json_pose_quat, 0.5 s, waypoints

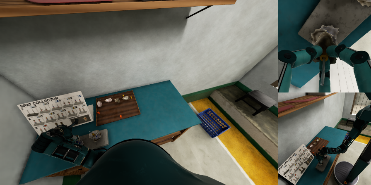R 301 417 161, -1 6 -100, -93 -36 -2, 11, tips 0 -13 152, 11 6 153, -13 8 153. Base. Camera 107 -7 826, 64 -6 -77, -10 -100 0
{"arm": {"position": [0.301, 0.417, 0.161], "rotation": [0.023, -0.824, 0.566, 0.019], "gripper": 0.011, "thumb": [0.000, -0.013, 0.152], "index": [0.011, 0.006, 0.153], "middle": [-0.013, 0.008, 0.153]}, "base": [0.000, 0.000, 0.000]}

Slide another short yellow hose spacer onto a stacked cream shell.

{"arm": {"rotation": [0.024, -0.824, 0.566, 0.019], "gripper": 0.020, "thumb": [0.000, -0.017, 0.151], "index": [0.014, 0.009, 0.152], "middle": [-0.017, 0.010, 0.152]}}
